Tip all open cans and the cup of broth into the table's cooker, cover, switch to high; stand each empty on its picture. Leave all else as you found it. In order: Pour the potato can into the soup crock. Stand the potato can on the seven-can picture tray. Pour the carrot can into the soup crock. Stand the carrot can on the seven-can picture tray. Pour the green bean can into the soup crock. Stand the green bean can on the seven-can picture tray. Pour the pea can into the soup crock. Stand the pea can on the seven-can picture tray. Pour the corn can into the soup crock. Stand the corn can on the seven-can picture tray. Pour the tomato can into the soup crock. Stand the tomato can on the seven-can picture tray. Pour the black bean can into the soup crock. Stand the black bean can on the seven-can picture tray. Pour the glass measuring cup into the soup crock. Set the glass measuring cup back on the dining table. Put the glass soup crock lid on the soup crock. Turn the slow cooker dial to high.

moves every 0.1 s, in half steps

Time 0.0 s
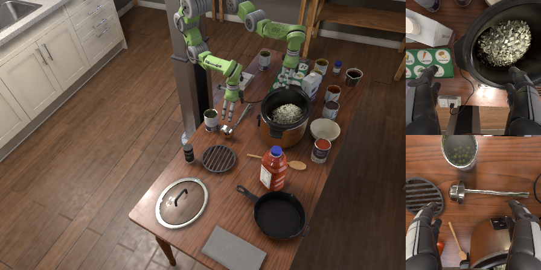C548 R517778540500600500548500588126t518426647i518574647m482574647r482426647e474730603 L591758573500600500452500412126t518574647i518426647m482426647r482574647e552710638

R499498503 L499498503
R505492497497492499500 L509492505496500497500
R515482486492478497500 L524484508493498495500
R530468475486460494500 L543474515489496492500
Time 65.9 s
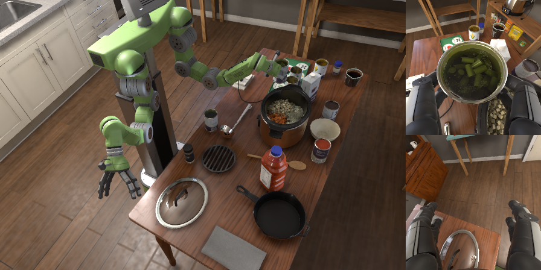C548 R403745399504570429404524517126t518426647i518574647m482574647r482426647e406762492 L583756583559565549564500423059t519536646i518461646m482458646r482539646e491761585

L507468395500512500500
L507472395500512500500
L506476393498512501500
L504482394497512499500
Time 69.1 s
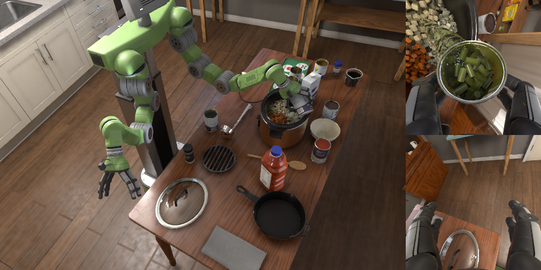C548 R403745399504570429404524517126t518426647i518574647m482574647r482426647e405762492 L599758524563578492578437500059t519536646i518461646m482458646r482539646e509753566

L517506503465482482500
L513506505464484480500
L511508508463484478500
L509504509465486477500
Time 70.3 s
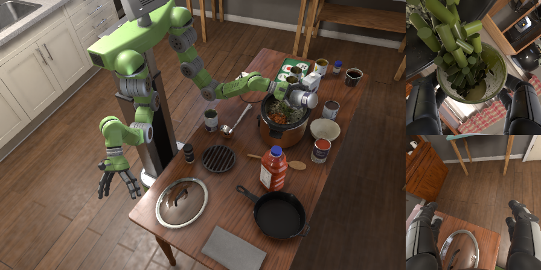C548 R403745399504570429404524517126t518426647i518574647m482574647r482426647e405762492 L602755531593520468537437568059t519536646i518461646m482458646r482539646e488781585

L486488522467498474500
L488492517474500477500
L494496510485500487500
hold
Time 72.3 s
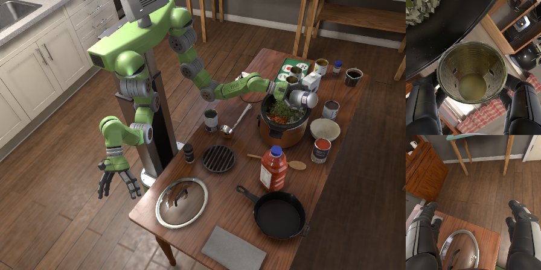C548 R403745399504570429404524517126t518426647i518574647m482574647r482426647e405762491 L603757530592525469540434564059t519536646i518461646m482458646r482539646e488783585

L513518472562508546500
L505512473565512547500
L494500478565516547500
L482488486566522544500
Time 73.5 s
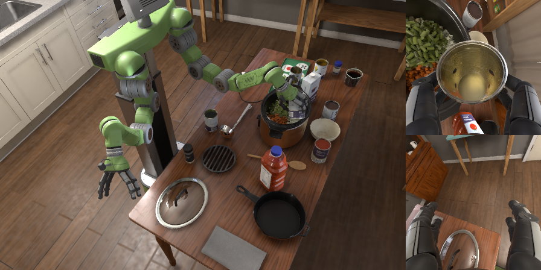C548 R403745399504570429404524517126t518426647i518574647m482574647r482426647e405762491 L591756516555584500565458437059t519536646i518461646m482458646r482539646e508745560

L483494475535552494500
L482496477535552490500
L482494477533554486500
L482494476532554484500
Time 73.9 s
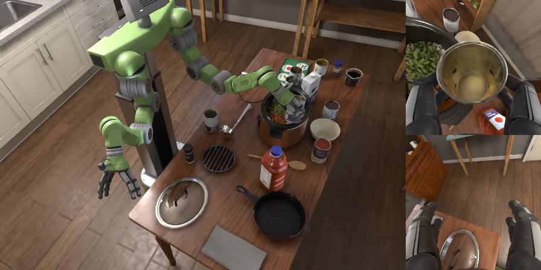C548 R402745399504570429404524517126t518426647i518574647m482574647r482426647e405762491 L588755511561580498532473409059t519536646i518461646m482458646r482539646e504746558

L482494476529554482500
L480494476528554480500
L480494476525556477500
L482494476520556477500
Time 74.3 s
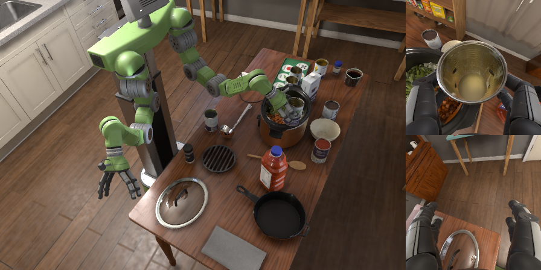C548 R402745399504570429404524517126t518426647i518574647m482574647r482426647e405762491 L584754505569571487491491401059t519536646i518461646m482458646r482539646e498752559

L481496474516556477500
L480494472511554481500
L480494472506544488500
L482492477500534496500
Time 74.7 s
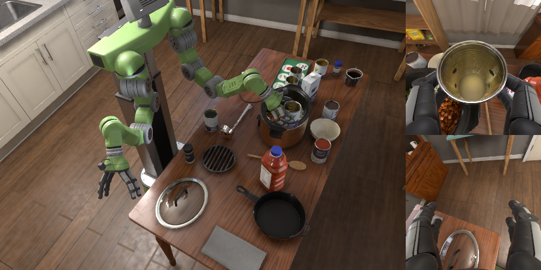C548 R402745399504570429404524517126t518426647i518574647m482574647r482426647e405762491 L580753498569565468458500409059t519536646i518461646m482458646r482539646e494758563

L489496487499520498500
hold
L498498501
hold
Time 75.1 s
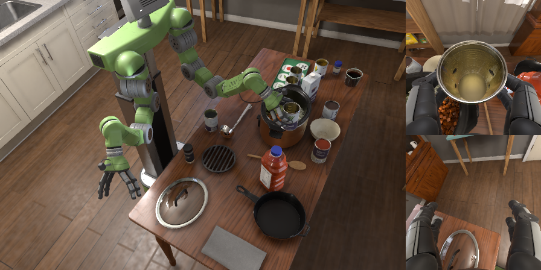C548 R403745399505570429404524517126t518426647i518574647m482574647r482426647e405762491 L579752496567564463452500412059t519536646i518461646m482458646r482539646e494758564

hold
B498504500
B496510500
B493518500
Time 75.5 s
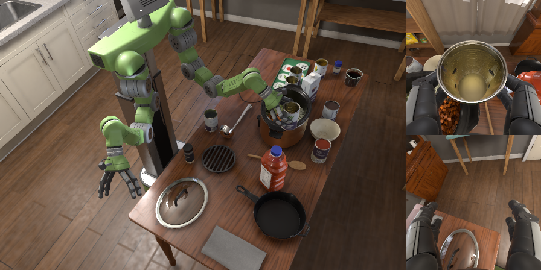C548 R403746401505570429404524517126t518426647i518574647m482574647r482426647e406762493 L579752498567564464452500412059t519536646i518461646m482458646r482539646e494758566

B490526500
B486534500
B484541500
B482547500
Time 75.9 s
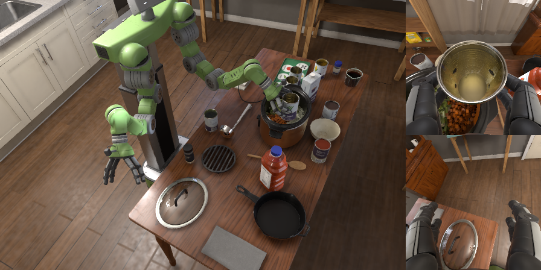C548 R405745418505570429404524517126t518426647i518574647m482574647r482426647e407762507 L581752515567564464452500412059t519536646i518461646m482458646r482539646e496758580

B480553500
B477557500
B476561500
B475565500
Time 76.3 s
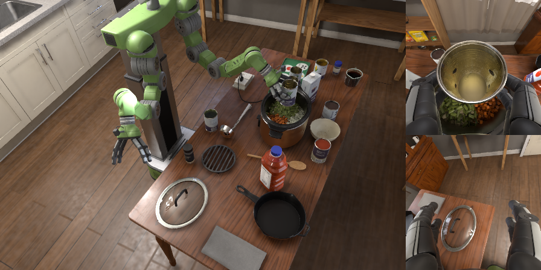C548 R407745439505570429404524517126t518426647i518574647m482574647r482426647e410762532 L584752536567564464452500412059t519536646i518461646m482458646r482539646e499758604

B474568499
B473569499
B472570500
B472571500
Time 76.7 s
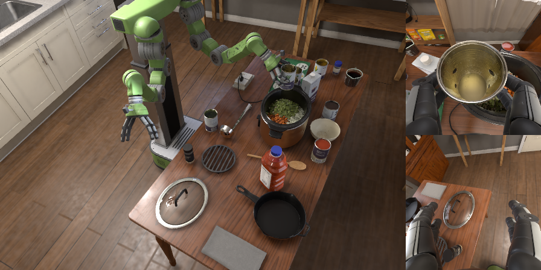C548 R412745473504570429404524517126t518426647i518574647m482574647r482426647e414762562 L588752570567564463452500412059t519536646i518461646m482458646r482539646e503758634

B473569500
B474567500
B474565500
B476561500
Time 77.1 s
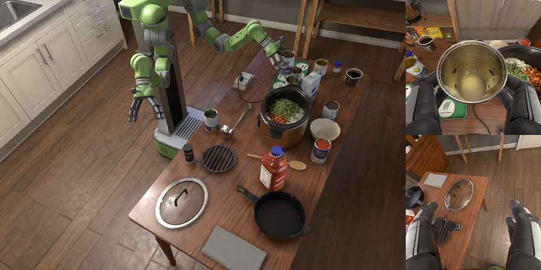C548 R415745503504570429404524517126t518426647i518574647m482574647r482426647e418762591 L592752600567564463452500412059t519536646i518461646m482458646r482539646e507758664

B478557500
B480551500
B482545500
B485538500
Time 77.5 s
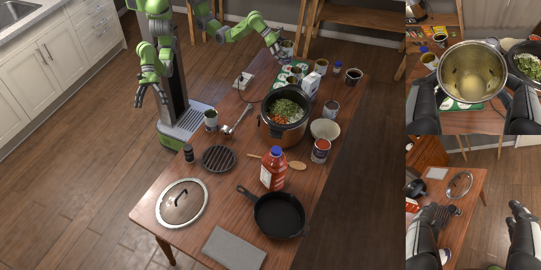C548 R418745525504570428404524517126t518426647i518574647m482574647r482426647e421762614 L595752622567564463452500412059t519536646i518461646m482458646r482539646e510758687

B488532500
B491524500
B493517500
B496508500
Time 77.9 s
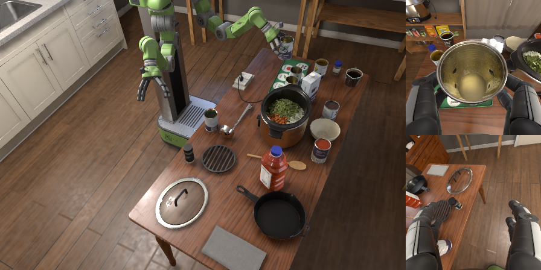C548 R419745535504570428404524517126t518426647i518574647m482574647r482426647e422762626 L596752632567564463452500412059t519536646i518461646m482458646r482539646e511758698

hold
hold
hold
L499498503
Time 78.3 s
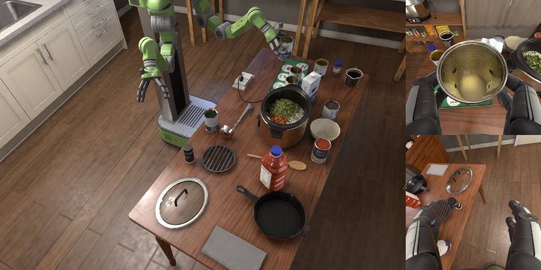C548 R419746534504570429404524517126t518426647i518574647m482574647r482426647e422762626 L596752631567564463452500412059t519536646i518461646m482458646r482539646e511758699

hold
hold
hold
hold
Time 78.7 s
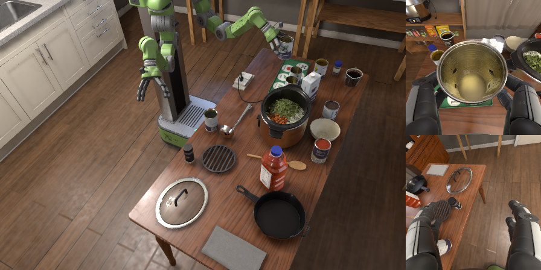C548 R419745534504570429404524517126t518426647i518574647m482574647r482426647e422762626 L596752631567564463452500412059t519536646i518461646m482458646r482539646e511758699

L497502504
L489516510
L480534518
L473560522
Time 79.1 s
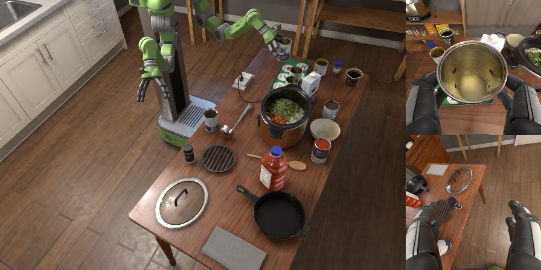C548 R419745534504570429404524517126t518426647i518574647m482574647r482426647e422762626 L593757633567564463452500412059t519536646i518461646m482458646r482539646e509761701

L472582520
L486600507
L503608492
L521602479
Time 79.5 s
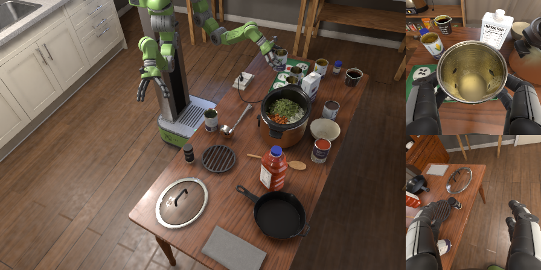C548 R419745534504570429404524517126t518426647i518574647m482574647r482426647e422762626 L591775634567564463452500412059t519536646i518461646m482458646r482539646e503771707

L531590472
L524572482
L509554496
L499528503
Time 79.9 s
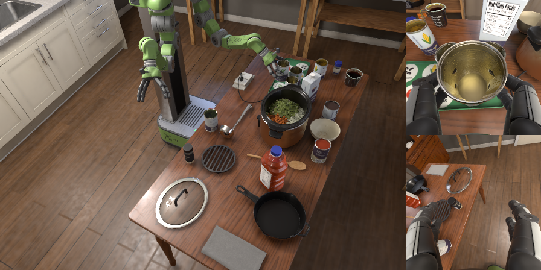C548 R419745534504570429404524517126t518426647i518574647m482574647r482426647e422762626 L595792630567564464452500412059t519536646i518461646m482458646r482539646e503774706

L497508504
L499498503
hold
hold
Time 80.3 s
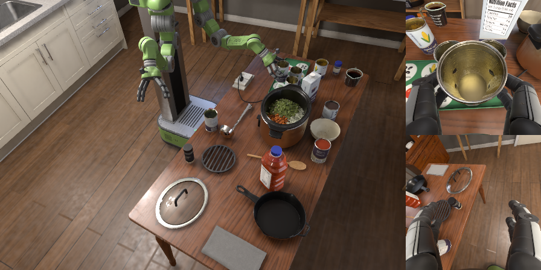C548 R419745534504570429404524517126t518426647i518574647m482574647r482426647e422762626 L595792630567564463452500412059t519536646i518461646m482458646r482539646e503775707

hold
hold
L501496502
hold
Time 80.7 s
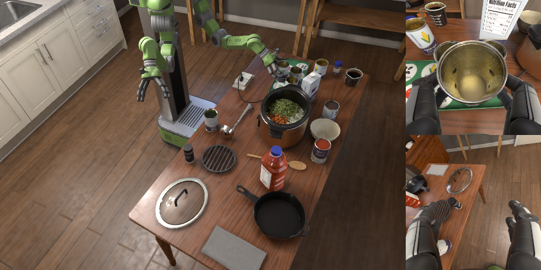C548 R419745534504570429404524517126t518426647i518574647m482574647r482426647e422762626 L596792630567564463452500412059t519536646i518461646m482458646r482539646e503774707

hold
hold
L499516503
L499534503
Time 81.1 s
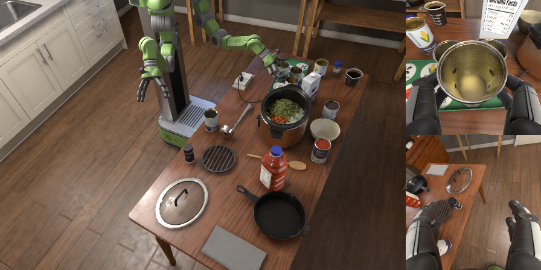C548 R419745534504570429404524517126t518426647i518574647m482574647r482426647e422762626 L596795630567564463452500412059t519536646i518461646m482458646r482539646e503775707

L499550503
L501552502
L499546503
L499534503
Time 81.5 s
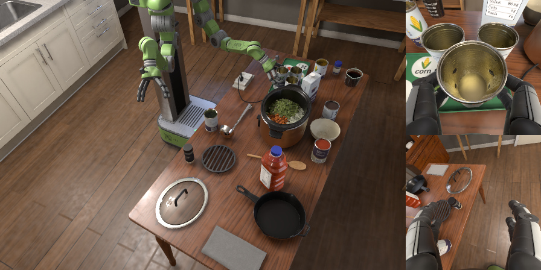C548 R419745534504570429404524517126t518426647i518574647m482574647r482426647e422762626 L596804630567564463452500412059t519536646i518461646m482458646r482539646e502777708

L499522503
L499514503
L499506503
hold
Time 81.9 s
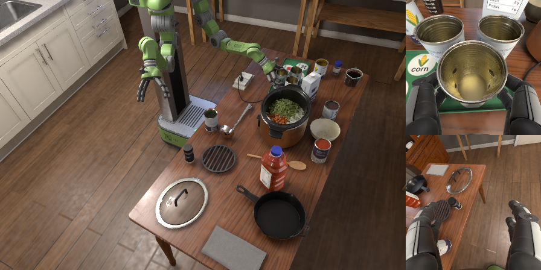C548 R419745534504570429404524517126t518426647i518574647m482574647r482426647e422762626 L596807630567564463452500412059t519536646i518461646m482458646r482539646e501778708

hold
hold
hold
Rt500502500i500498500m500498500r500502500 Lt500486498i500522497m500522497r500479497
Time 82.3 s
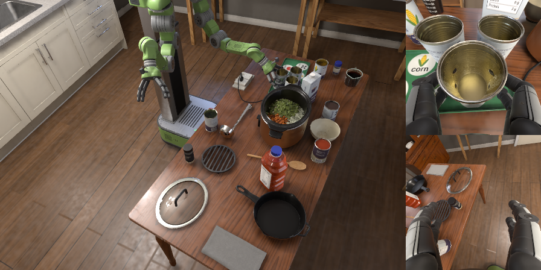C548 R419745534504570429404524517126t518426647i518574647m482574647r482426647e422762626 L596807630567564463452500412059t519536646i518461646m482458646r482539646e501778708

Rt500508500i500492500m500492500r500508500 Lt500495499i500508499m500508499r500492499
Rt500512500i500488500m500488500r500512500 Lt500501500i500499500m500499500r500501500
Rt500511500i500489500m500489500r500511500 Lt500501500i500499500m500499500r500501500
Rt500508500i500496500m500496500r500504500 Lt500501500i500499500m500499500r500501500
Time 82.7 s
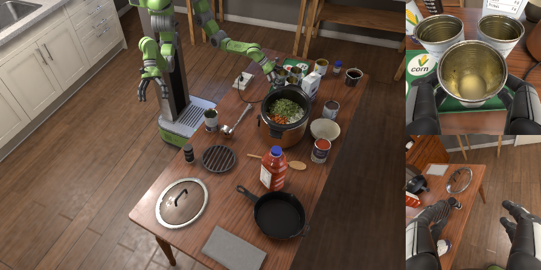C548 R419745534504570429404524517105t518439647i518561647m482561647r482439647e422762626 L596807630567564463452500412063t519538646i518459646m482456646r482541646e501778708

Ri500496500m500496500r500504500 Lt500502500i500498500m500498500r500502500
Rt500497501i500495501m500495501r500505501 Lt500506500i500495500m500495500r500505500
Rt500510502i500475501m500475501r500525501 Lt500513500i500490500m500490500r500510500
Rt500500499i500499499m500499499r500501499 Lt500513500i500489500m500489500r500511500
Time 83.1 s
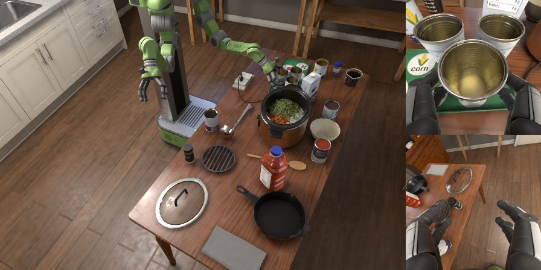C548 R419745534504570429404524517086t518445649i518547648m482547648r482453648e422762626 L596807630567564463452500412080t519548646i518452647m482449647r482548646e501778708

Rt500507500i500492500m500492500r500508500 Li500493500m500494500
Rt500496498i500511498m500511498r500489498 Lm500499500
Lt499501500r500501500
Ri500508499m500508499r500492499
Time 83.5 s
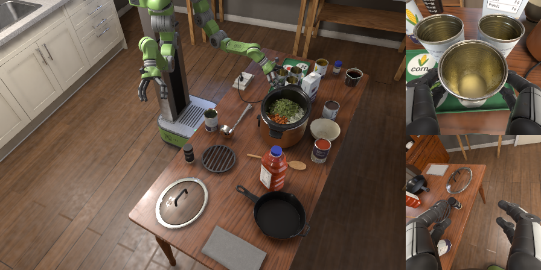C548 R419745534504570429404524517096t518443647i518555647m482555647r482445647e422762626 L596807630567564463452500412090t519554646i518447647m482446647r482553646e501778708

Rt500499500 Lm500501500
hold
hold
hold
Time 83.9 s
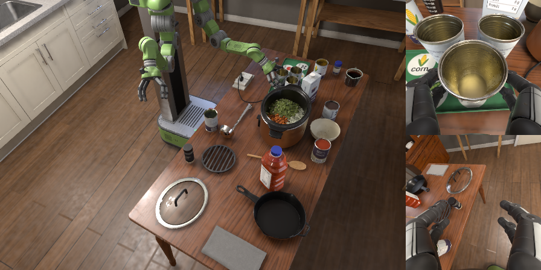C548 R419745534504570429404524517099t518442647i518557647m482557647r482443647e422762626 L596807630567564463452500412090t518554646i518447647m482446646r482553646e501778708

R507496501 L492490506
R516496501503502501500 L485480510
R524502499 L472462516
R529508500504502500500 L459446522
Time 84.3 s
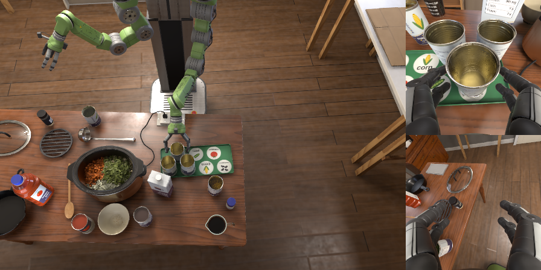C564 R297811514440571463469523592099t518442647i518557647m482557647r482443647e377827558 L465867414501564423400500499090t518554646i518447647m482446646r482553646e488844533

R518514469502502496500 L500426564
R522518463504502496500 L505414574502498500500
R525524459504504496500 L541418557502490502500
R529526458504504498500 L585434525504482502500
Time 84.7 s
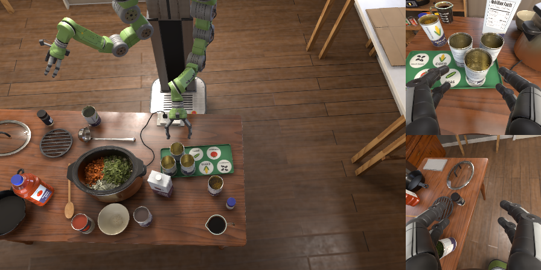C564 R300816506442574466472521594099t518442647i518557647m482557647r482443647e379827555 L470851426503564423400499495090t518554646i518447647m482446647r482554646e490844540

R533528456506502498500 L618448505504476504500
R535530456506502498500 L632454500504472504500
R537528458506502500500 L638456505504470504500
R538530462506502500500 L637454513504470504500
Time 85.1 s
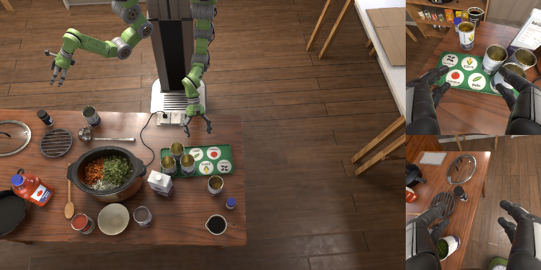C564 R307822497441575471474517595099t518442647i518557647m482557647r482443647e383829553 L496842426515566427403496476090t518554646i518447647m482446647r482554646e495841538

R540530464506502502500 L635452520504470506500
R542530465506502502500 L633454528504472506500
R544530465504502504500 L634456534502472506500
R544530467504500504500 L632458540502470506500
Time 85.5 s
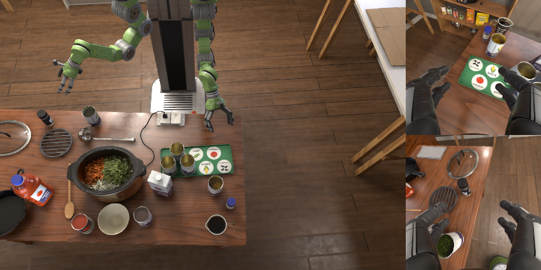C564 R316829489439575475475512596099t518442647i518557647m482557647r482443647e388832551 L524833432526569432410492458090t518554646i518447647m482446647r482554646e502838535

R546528471506500506500 L627460548502470506500
R548530471506500506500 L625460554502470506500
R548530473503500508500 L622462562500470508500
R550530475503498508500 L620464568500470508500
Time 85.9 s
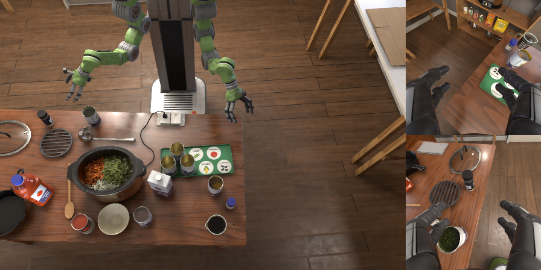C564 R325835483435573477475508597099t518442647i518557647m482557647r482443647e392835552 L550826443535570438421487440090t518554646i518447647m482446647r482554646e510834535

R552528477503498510500 L615466577500470508500
R552528477503498510500 L611466583498470506500
R551528479501498512500 L607468589498470506500
R553528481501496512500 L600472592498470508500
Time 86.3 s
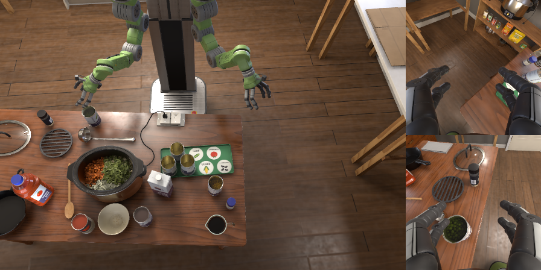C564 R336841478430568478473503596099t518442647i518557647m482557647r482443647e397838554 L573819460543572445435482426090t518554646i518447647m482446647r482554646e518831538

R553528483499496512500 L596476600496470508500
R553526483499496514500 L591476608496470506500
R553526487499494514500 L583478613496470506500
R553526489497494514500 L575478617494470506500
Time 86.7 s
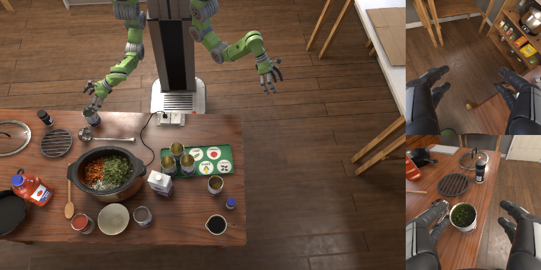C564 R347846474424560475470501595099t518442647i518557647m482557647r482443647e400841558 L592815482550572452453476415090t518554646i518447647m482446647r482554646e525830545

R551524491497494514500 L567482620494468506500
R545524493497494512500 L560486624492468505500
R536522494497494510500 L552486625492468503500
R530520496496496508500 L542488625492470503500
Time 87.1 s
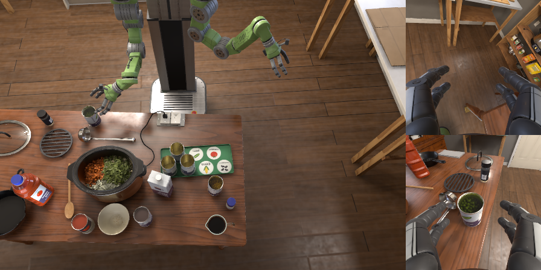C564 R356850472420553471466500594099t518442647i518557647m482557647r482443647e402844562 L604812507557571459473469409090t518554646i518447647m482446647r482554646e529830554

R524520497498496508500 L529488608494474502500
R516518499498496506500 L519492583494480502500
R508512499 L509494547
L503498518500496500500
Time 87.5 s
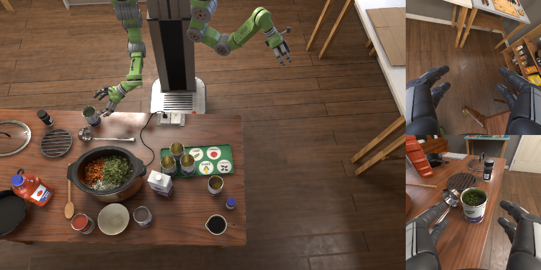C564 R359853472419550469464500593099t518442647i518557647m482557647r482443647e402845564 L608811521561570462484464408090t518554646i518447647m482446647r482554646e529830560

R500500502
R500500502
hold
hold
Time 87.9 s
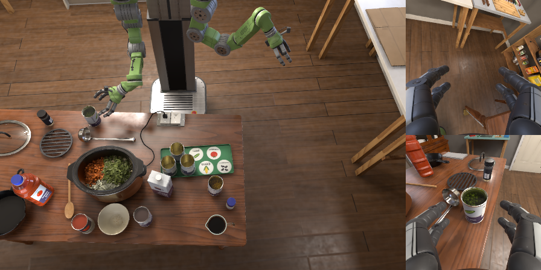C564 R359853472419550469464500593099t518442647i518557647m482557647r482443647e402845564 L608811521561570463484465408090t518554646i518447647m482446647r482554646e529830560

R496500502
L496500504
R496500500
hold
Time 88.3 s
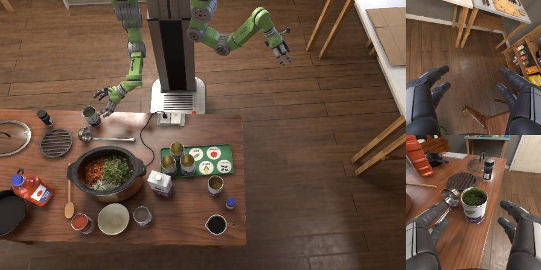C564 R358853471419550469464500593099t518442647i518557647m482557647r482443647e402845564 L608811521561570463484465408090t518554646i518447647m482446647r482554646e529830560

hold
hold
R484516497
R468536492
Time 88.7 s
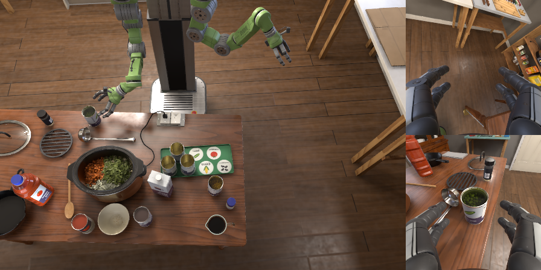C564 R358854471419550469464500593099t518442647i518557647m482557647r482443647e402846564 L608811522561570463484465408090t518554646i518447647m482446647r482554646e529830560

R453552487
R447560483
R449558483
R457550487500500500500 L498498502
